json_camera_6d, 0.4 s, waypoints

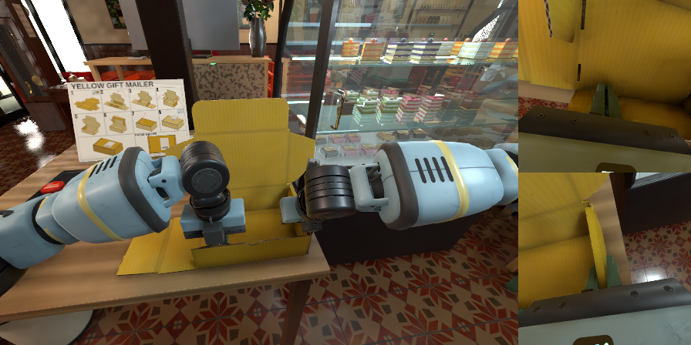R 93 113 502, -7 39 92, 99 -8 12, 9. L -80 166 431, 3 82 57, 99 -9 8, 3. Base. Camera 406, 0 -83 -56
{"right": {"position": [0.093, 0.113, 0.502], "rotation": [-0.122, -0.916, 0.383, 0.990, -0.084, 0.116], "gripper": 0.009}, "left": {"position": [-0.080, 0.166, 0.431], "rotation": [-0.118, -0.559, 0.821, 0.993, -0.090, 0.081], "gripper": 0.003}, "base": [0.000, 0.000, 0.000]}

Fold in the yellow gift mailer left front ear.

{"right": {"position": [0.093, 0.128, 0.512], "rotation": [-0.132, -0.924, 0.360, 0.990, -0.101, 0.103], "gripper": 0.009}, "left": {"position": [-0.095, 0.160, 0.440], "rotation": [-0.127, -0.559, 0.820, 0.988, -0.147, 0.053], "gripper": 0.007}, "base": [0.000, 0.000, 0.000]}
